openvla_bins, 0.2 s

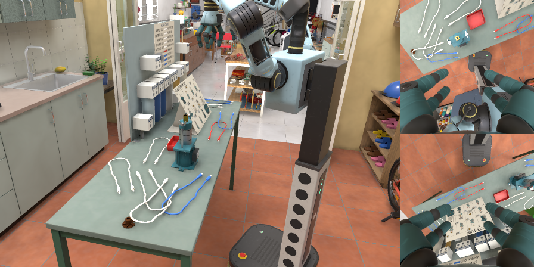R 212 -499 1598, -3 92 40, -59 30 -75, 54, tips 19 -33 117, 19 37 122, -19 37 122, -19 -37 122. L 40 -363 1250, -2 92 40, 59 -31 75, 58, tips 19 35 121, 19 -39 124, -19 -39 124, -19 39 124. Base. Camera 722, 3 -92 -40

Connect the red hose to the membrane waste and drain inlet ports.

150 142 166 128 128 128 80 128 132 126 128 124 125 128 124 125 128 132 125 128 128 128 128 128 128 84 128 124 125 128 133 124 128 133 124 128 123 124 128 128 128
